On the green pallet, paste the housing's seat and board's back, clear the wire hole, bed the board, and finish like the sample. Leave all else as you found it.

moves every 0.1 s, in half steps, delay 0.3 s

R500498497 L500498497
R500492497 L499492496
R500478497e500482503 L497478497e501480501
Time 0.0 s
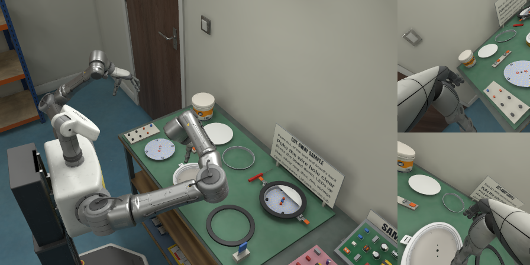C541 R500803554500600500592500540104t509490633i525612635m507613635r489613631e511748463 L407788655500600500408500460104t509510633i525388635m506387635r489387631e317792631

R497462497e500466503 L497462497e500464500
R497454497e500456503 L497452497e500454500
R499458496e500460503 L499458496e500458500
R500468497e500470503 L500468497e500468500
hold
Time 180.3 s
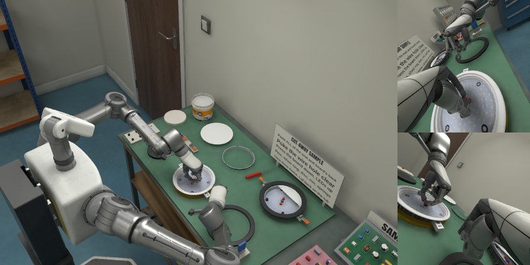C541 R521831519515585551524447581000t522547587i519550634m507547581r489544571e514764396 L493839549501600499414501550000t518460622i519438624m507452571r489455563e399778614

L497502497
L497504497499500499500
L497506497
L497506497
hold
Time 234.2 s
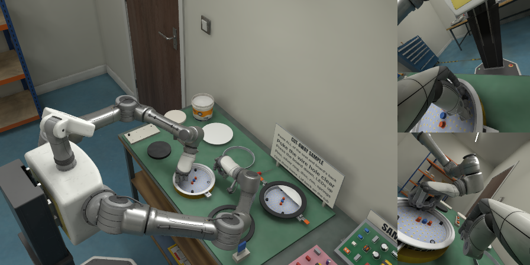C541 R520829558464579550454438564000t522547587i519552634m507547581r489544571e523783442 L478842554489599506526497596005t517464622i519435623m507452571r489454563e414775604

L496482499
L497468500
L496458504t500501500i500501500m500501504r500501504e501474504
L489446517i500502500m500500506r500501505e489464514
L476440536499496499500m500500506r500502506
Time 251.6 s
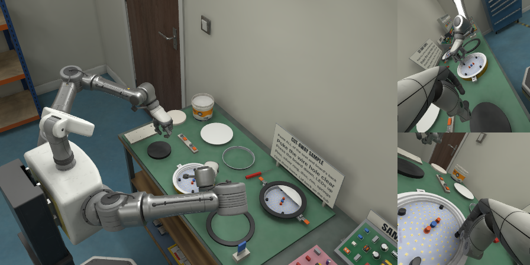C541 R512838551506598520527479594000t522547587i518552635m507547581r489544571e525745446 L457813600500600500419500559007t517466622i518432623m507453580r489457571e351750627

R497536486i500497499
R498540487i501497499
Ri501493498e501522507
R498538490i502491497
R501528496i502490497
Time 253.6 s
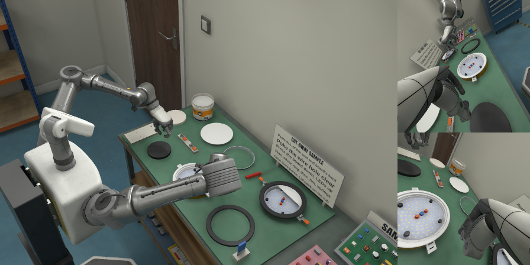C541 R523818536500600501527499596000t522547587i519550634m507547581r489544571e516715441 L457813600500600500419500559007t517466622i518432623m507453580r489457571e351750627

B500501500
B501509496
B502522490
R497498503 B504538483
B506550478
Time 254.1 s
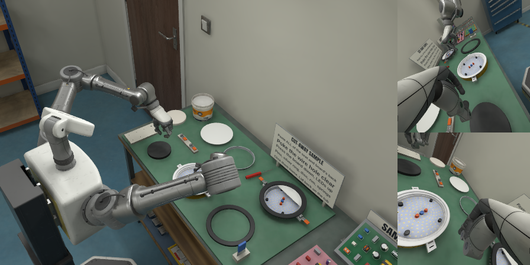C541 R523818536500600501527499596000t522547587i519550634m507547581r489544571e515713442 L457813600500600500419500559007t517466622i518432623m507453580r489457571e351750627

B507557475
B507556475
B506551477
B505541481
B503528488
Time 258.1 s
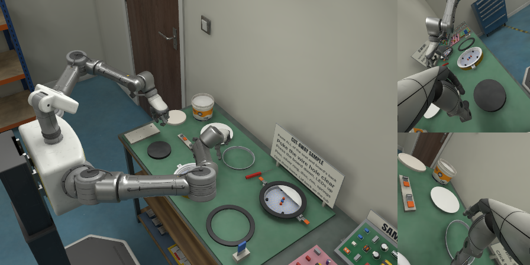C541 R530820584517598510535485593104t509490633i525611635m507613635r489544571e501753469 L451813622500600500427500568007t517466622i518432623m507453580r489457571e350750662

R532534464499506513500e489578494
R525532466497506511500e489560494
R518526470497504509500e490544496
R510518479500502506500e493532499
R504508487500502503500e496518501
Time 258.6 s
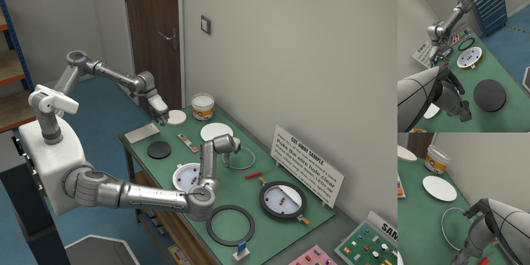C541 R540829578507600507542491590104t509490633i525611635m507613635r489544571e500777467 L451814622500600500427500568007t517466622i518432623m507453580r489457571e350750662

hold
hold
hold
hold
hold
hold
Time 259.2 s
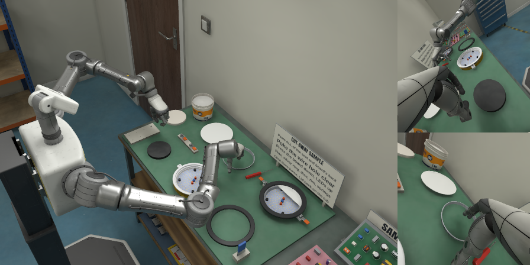C541 R542832574503600506544493589104t509490633i525611635m507613635r489544571e498784465 L451813622500600500427500568007t517466622i518432623m507453580r489457571e350751662

hold
R496496499t501506501i500499500m500497500
Rt501509501i500495500m500494500
Rt502511501i500493500m500491500
Rt502510500i501495499m500490500
Rt502510500i501496498m500490500
Rt502510500i500495499m500490500
Rt502510500i500493500m500489500
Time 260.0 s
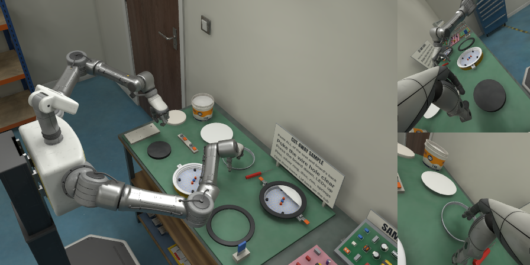C541 R541832574503600506544493589086t510501634i525602637m507605635r489544571e498784465 L451813622500600500427500568007t517466622i518432623m507453580r489457571e350751662

R499502499t502510500i500491500m500489500
R499512499t502510500i500490500m500489500
R497522497t501509500i500490500m500490500
R497534497t501509500i500490500m500490500
R499538499t500502500i500489500m500495500
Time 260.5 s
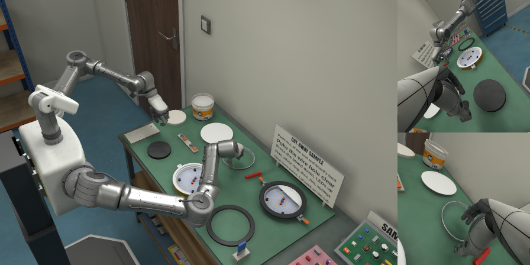C541 R541833574503600506544493589056t513517634i526591636m507587635r489544571e498784465 L451813622500600500427500568007t517466622i518432623m507453580r489457571e350751662

R499532499t500502500i500494500m500495500
R499522499t500502500i500494500
R499510499t500503499i500498499m500498499
Rt500499500i500499500m500499500
Rt500502500i500498500m500499500
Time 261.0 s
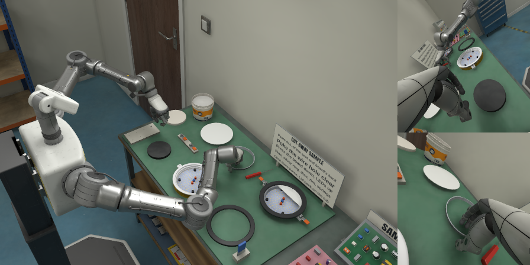C541 R541841574503600506544493589035t514525634i526577636m507575635r489544571e497789465 L451814622500600500427500568007t517466622i518432623m507453580r489457571e350751662

Rt500503500i500496500m500496500
Rt501504500i500495500m500495500
Rt501504500i500495500m500495500
Rt501503500i500495500m500495500
Rt500503500i500495500m500495500
Rt500503500i500495500m500495500
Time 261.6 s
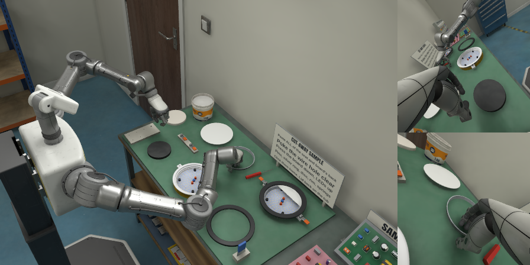C541 R541842574503600506544493589025t515529634i526571635m507570635r489544571e496789466 L451814622500600500427500568007t517466622i518432623m507453580r489457571e350751662

Rt501503500i500495500m500495500
Rt501504500i500495500m500495500
Ri500494500m500495500
Rt501504500i500494500m500495500
Rt501504501i500495500m500495500
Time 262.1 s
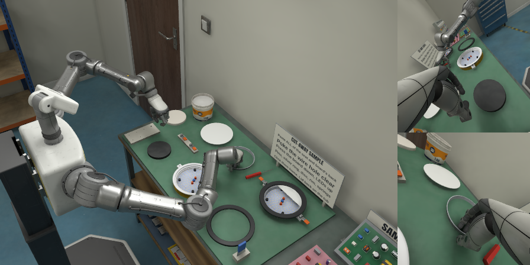C541 R541842574503600506544493589013t516534634i526563636m507562635r489544571e496789466 L451813622500600500427500568007t517466622i518432623m507453580r489457571e350751662

hold
Rm500500499
Rt501508497i499495498m500497498r500500499
Rt502516493i498492496m499493496r500500497
Rt502521491i497489495m499490495r500500497
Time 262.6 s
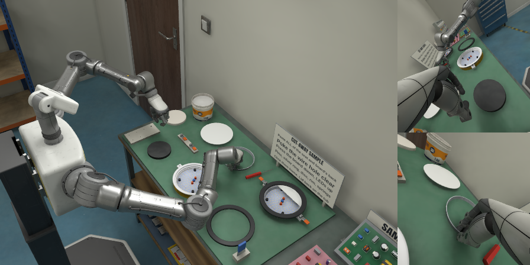C541 R541842574503600506544493589001t516538635i526556636m507556636r489544571e496789466 L451813622500600500427500568007t517466622i518432623m507453580r489457571e350751662

R497490497501498499500t502521492r500500497
R497480497t502520492r500500497
R497468497507500496500t502520492r500500497
R497458497515500493500t502520492r500501497
R496452496521500490500t502520492r500501497
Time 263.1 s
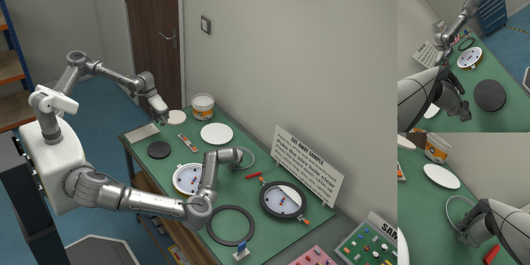C541 R541842574503600506544493590000t517540634i526554635m506554634r489544568e496789465 L451814622500600500427500568007t517466622i518432623m507453580r489457571e350751662

R497450494525500488500t501519493r500501497
R496458496523500491500t501519493r500501497
R496470496515500493500t501519493
R499482499510500496500t501519493r500501498
R499494499t501519493r500501499
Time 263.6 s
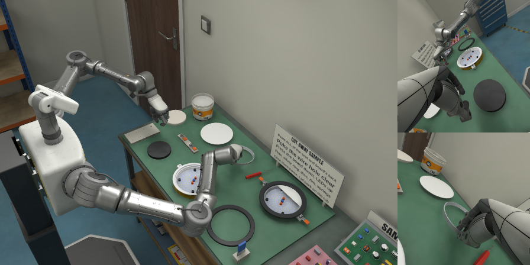C541 R541831574511597520543477588000t517541633i526554635m506555635r489545563e496790458 L451813622500600500427500568007t517466622i518432623m507453580r489457571e350751662

Rt501519493
Rt501519493
Rt501519493
R493498493500496500500t501519493
R484498485500492500500t501519492
R467496468499484499500t501519492
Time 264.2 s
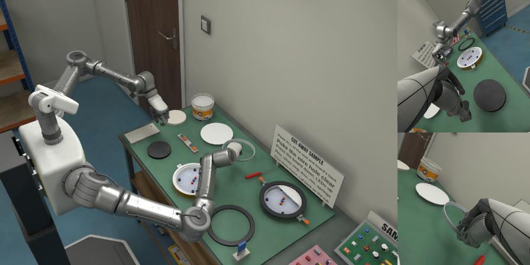C541 R541827574514595528542469585000t517541634i526554635m506555635r489546560e494792455 L451814622500600500427500568007t517466622i518432623m507453580r489457571e350751662

R450496448499474499500t501519493
R437494436499466499500t501519493
R431494427497462500500t501519493
R427494426499460501500t501519493
R426494427499458501500t501519493
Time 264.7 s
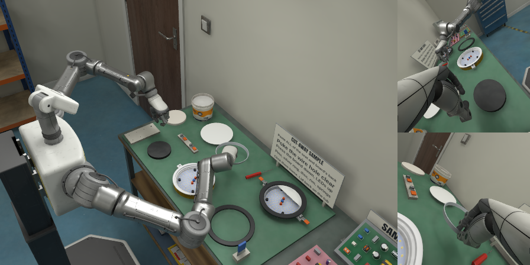C541 R533827566511595529528469591000t517541634i526554635m506555635r489546560e494788446 L451814622500600500427500568007t517466622i518432623m507453580r489457571e350751662

R426494427497458500500t501519493
R426494427497460500500t501519493
R429494430496462501500t501519493
R434494436497464503500t501519493e481478462
R449494450499470501500t500519493e487482476
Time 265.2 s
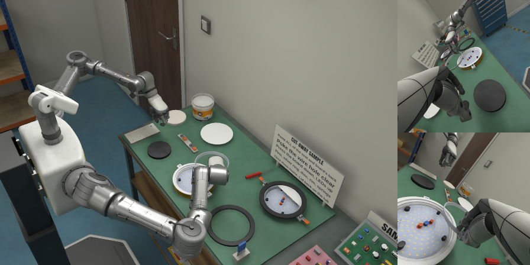C541 R514826547502595530494470595000t517541634i526554635m506555635r489546560e491772427 L451813622500600500427500568007t517466622i518432623m507453580r489457571e350751662

R464496468499480501500t500519492e493492487
R480498483499488501500t500519492e499500499
Rt500519493e501508504
Rt500519493
R497498500499500501500t500519493
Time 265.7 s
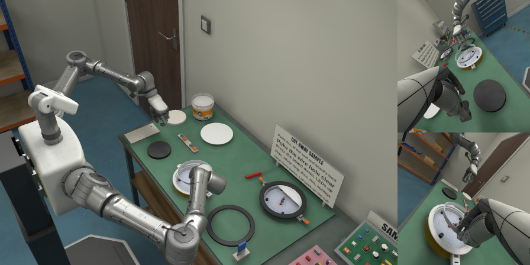C541 R501825534495596528471472591000t517541634i526554635m506555635r489546560e486765417 L451814622500600500427500568007t517466622i518432623m507453580r489457571e350751662

Rt500519493
Rt500519493
R497506500499500499500t500519493
R497518500496500499500t500519493
R496528501496500499500t500519492
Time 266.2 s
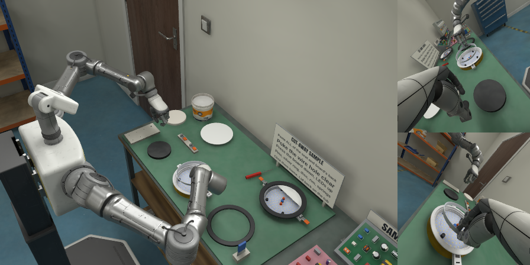C541 R501825534494596527470472591000t517541634i526554635m506555635r489546560e486766417 L451813622500600500427500568007t517466622i518432623m507453580r489457571e350751662

R496530501496500499500t500519492
R497528500t500519493
R499522499t500517494m500492496
R499512499t500508497i498496498m500496498
Rt500500499i500501500m499500500
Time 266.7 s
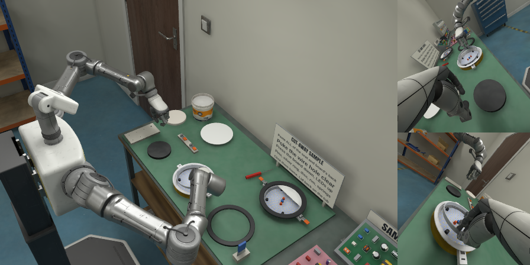C541 R500831534494597524470475592000t517541633i526554635m506555635r489546560e486768418 L451813622500600500427500568007t517466622i518432623m507453580r489457571e350751662

Rt500499500m499501500
R497498500i500501500
Rt500499500i500501500m500501500
Ri500502500m500502500
Rt499495500i500506500m500507500r500499502
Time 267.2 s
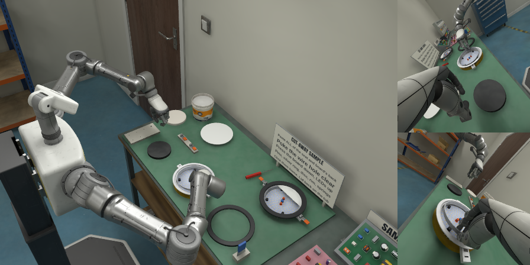C541 R501833534494597524470475592001t517539634i527556635m506556635r489546560e486770419 L451813622500600500427500568007t517466622i518432623m507453580r489457571e350751662

Rt499493500i500510500m500510500r500499505
Rt499495500r500497507
Ri499505500r500498507
Rt500500501r500499505
Rm501500500r500500503
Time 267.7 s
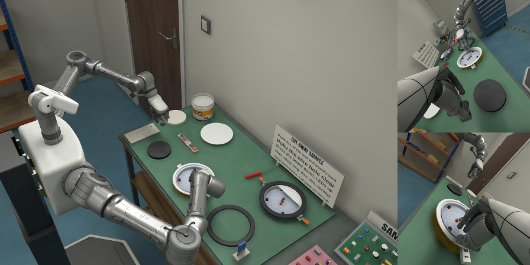C541 R500833534494597524470475592015t516533634i526564635m506565635r489545564e487770419 L451813622500600500427500568007t517466622i518432623m507453580r489457571e350751662

R499492499r500500502
R497480500
R497462500t500501500
R497446500
R499446499
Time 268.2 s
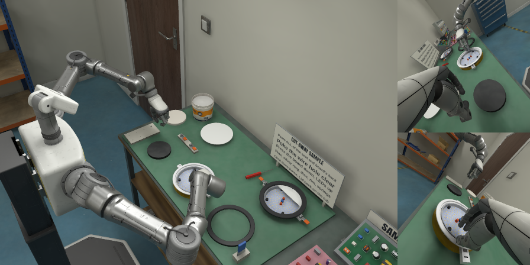C541 R500832534494597524470475592018t516533635i525567635m507567635r489543571e486769419 L451813622500600500427500568007t517466622i518432623m507453580r489457571e350751662

R499460499
R500478500
R499490501
hold
hold
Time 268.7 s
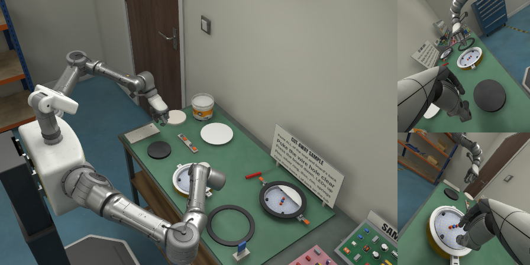C541 R500821534495597524470475592017t516534635i525567635m507567635r489543571e486764417 L451813622500600500427500568007t517466622i518432623m507453580r489457571e350751662

hold
Rt500498500i500504501m499499499
Rt498487502i499516503m499489489
Rt495472502i496531502m499480470
Rt494464499i492536498m500485458
Rt496470496i493527496m501494461
Ri495513497
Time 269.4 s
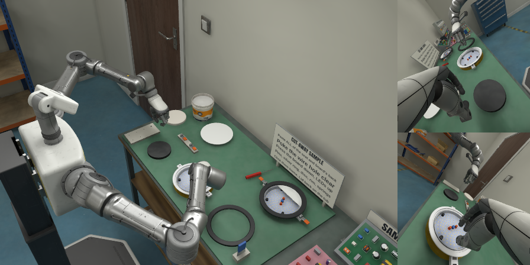C541 R500821534494597524470475592023t515530635i525574637m506563632r489543571e486764418 L451813622500600500427500568007t517466622i518432623m507453580r489457571e350751662

Rm500500491
hold
hold
hold
hold
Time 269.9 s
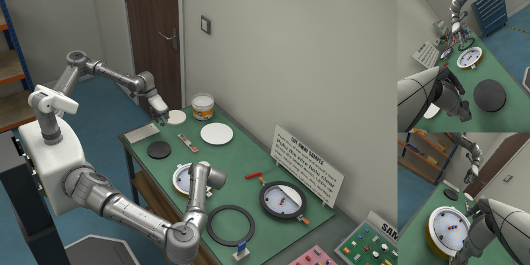C541 R500821534494597524470475592073t509490633i516612634m506547581r489543571e486764418 L451813622500600500427500568007t517466622i518432623m507453580r489457571e350751662

R503500508500508500500t501505501i500494501 L507502504501494499500t499502500i499498500
R513500521500516503500t501509501i500491501e510496515 L520504511501488499500t499506500i499494500
R524502541499528507500t502511501i500490501e517502528 L538510521503478500500t499509500i499491500
R534506556496540510500t502510500i500490500 L558516529507468499500t499510500i499490500
R539508566497546511500t502510499i500490498 L574520539508460497500t498511501i499490501
R542506569497548511500t502509497i500492497 L580522542508456497500t498511504i499490504
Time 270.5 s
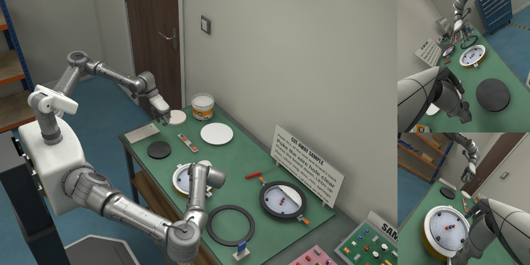C541 R503821537495597524477475594062t510497634i516604635m506547581r489543571e487763419 L454814624500600501423500564013t516470622i518428624m507453580r489457571e351751662

R540504570499550510500t500507500i500494500m500500499 L582524542508454497500t498509506i499490507
R540504570499552510500t500501499i500500499 L584524543510454496500
R540506570499552510500t500502499i500499500 L584524543510454496500t499503503i500497503e575530478
R542508569497552511500t500509499i500492499m500500498r500500498 L584524543510454496500t500501501
R542506569497550511500t500499499i500500499m500500501r500500501 L585522544513454496500
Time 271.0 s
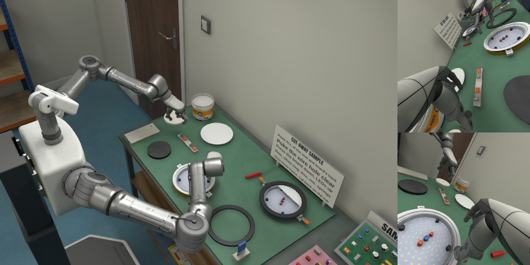C541 R514823555494597523521479595042t512511633i516590634m506547580r489543571e493770431 L474820635499600507405497531038t513486627i516411630m507453580r489457571e364756660

R543506570499550510500t499501500i500499500m500500501r501500500 L584524543513452496500t500501500
R543506570499552510500t500508499i501493499m500500498r500501498 L587524543511452494500
R540506570496552510500t500498499i500502499m501500500r500500501 L584524543510454496500
R540506570496552510500t499500500i500501500r500500501 L578520540511458497500e595528431
R542506569496550510500t499506499i500494499m500500498r500500498 L567516535510462496500e588524430
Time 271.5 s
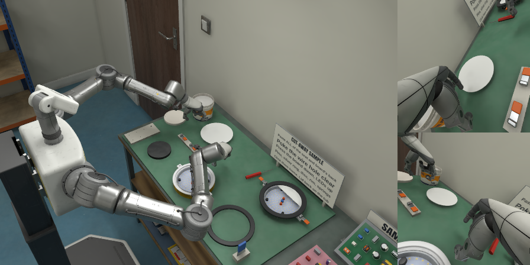C541 R525826573493597524563486576037t513514632i516588633m506547580r489543571e496784451 L497827647496599514401498488040t513488629i516409631m507453580r489457571e384764652

R540506567497548509500t500515498i501485498 L548510525508472497500e569518439
R536504563497546509500t500512498m500500496r500500497 L528508514506482497500
R526504548499536507500t499506499i501495499m500500497r500500497 L511500506
R516500532499524504500t498500500i500501500m500500497r500500497 L501498501
R506500514t497482501i499518501m500500505r500500504
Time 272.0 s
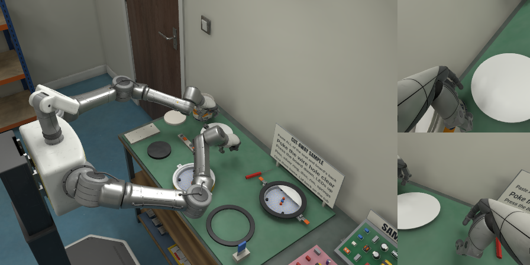C541 R537828591492597524591497542019t515526630i517575631m507547577r489544568e496790479 L515832656492598518410501457041t513488629i516409631m507453580r489457571e405770637

R500498503499504499500t497483501 L497498497
Rt498488499i499512500
hold
hold
hold
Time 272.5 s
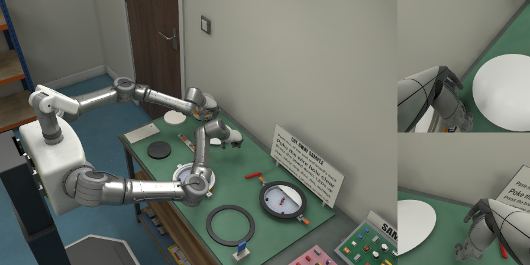C541 R540828597493597523596500528039t513513631i517589632m507547579r489544570e493790492 L516832657493598519410502456041t513488629i516409631m507453580r489457571e407771635

L496496499
hold
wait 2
L496514499501500499500
L496532499
L496544499501500499500
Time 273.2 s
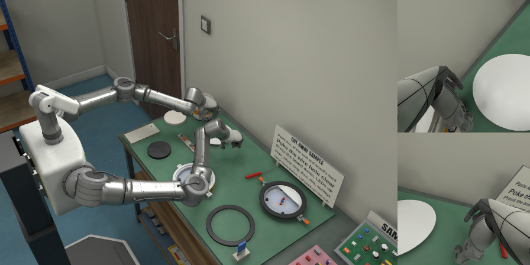C541 R540828597493597523596500528041t513511629i516591631m507547580r489544571e493790492 L516832657493598519410502456041t513488629i516409631m507453580r489457571e407771635

L497544497
L500530492501500499500
L504514482
L508502477
L512498476
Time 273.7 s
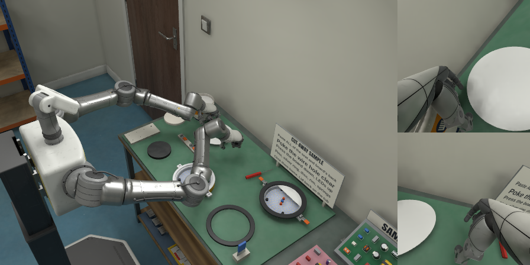C541 R540828597493597523596500528041t513511629i516591631m507547580r489544571e493790492 L516840657493598520410503456041t513488629i516409631m507453580r489457571e407776633

L512498476
L512498476
L510498479
L507496484
L499492496
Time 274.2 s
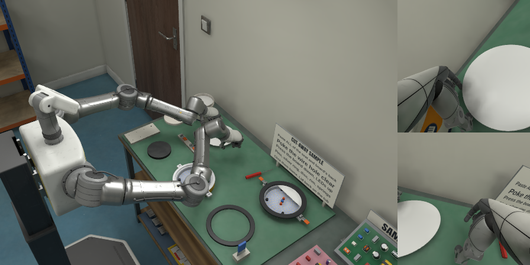C541 R540828597493597523596500528041t513511629i516591631m507547580r489544571e493790492 L519843652494598520410504456041t513488629i516409631m507453580r489457571e410778630

L493486507
L492470509e499480504
L494458503
L497456500
L497468500
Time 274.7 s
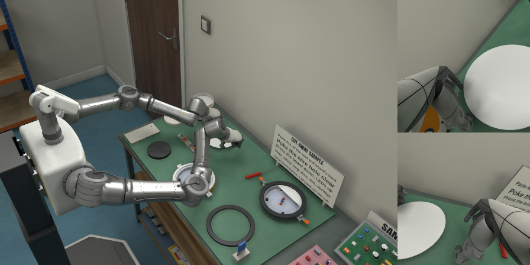C541 R540828597493597523596500528041t513511629i516591631m507547580r489544571e493790492 L520842650494598521410504456041t513488629i516409631m507453580r489457571e411778628

L497482500
hold
hold
R496500507 L497496500493502496500
R492504517 L500494503482506493500
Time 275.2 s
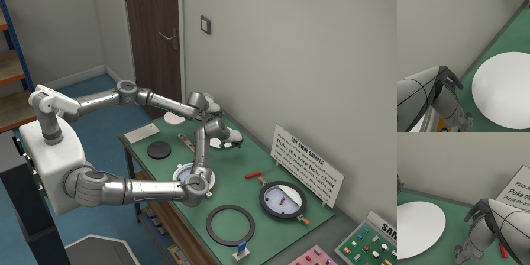C541 R540828597493597523596500528041t513511629i516591631m507547580r489544571e493789492 L520833650494598520410504456041t513488629i516409631m507453580r489457571e411773631

R485510533 L500494508470508490500
R481514543 L502492510465510488500
R482514538 L502492510467508488500
R489508526 L500492506476506490500
R494502511 L500494500487504496500
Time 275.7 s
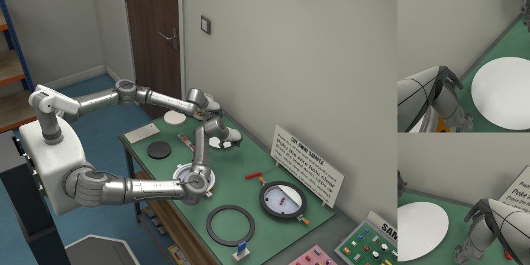C541 R539830601493597523596500528041t513511629i516591631m507547580r489544571e492790496 L521833651498600509409502458041t513488629i516409631m507453580r489457571e409773633

R497498500
hold
hold
R499512501e496500507 L496512499501500499500
R499528501501502501500 L497526497
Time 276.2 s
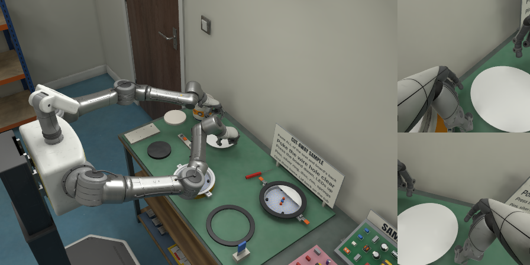C541 R537832607493597523596500528041t513511629i516591631m507547580r489544571e490791502 L522832652504599490407501463041t513488629i516409631m507453580r489457571e408774634

R499542501 L497542497500500497500
R499548501 L499548496
R497538503 L500538494501500499500
R496522504 L500520492
R496508504 L498506490
